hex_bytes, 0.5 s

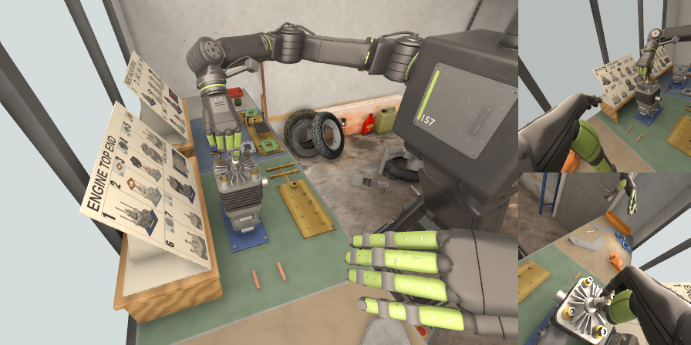R -77 341 473, 0 100 -3, 33 -3 -94, 0, tips 15 36 124, 16 57 125, 7 45 63, -10 43 56, -22 41 51. L 164 265 145, -19 86 47, 96 27 -10, 96, tips 7 30 114, 22 -117 119, 4 -118 124, -14 -119 117, -38 -123 85. Base. Camera 623, -3 65 76, 100 4 0

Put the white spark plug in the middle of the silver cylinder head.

8047FD8098127DED44FE880680B7F48077E87F18008008008008008008008008008017FD802800800800000800800800800800800800800800800800800800800800800800800
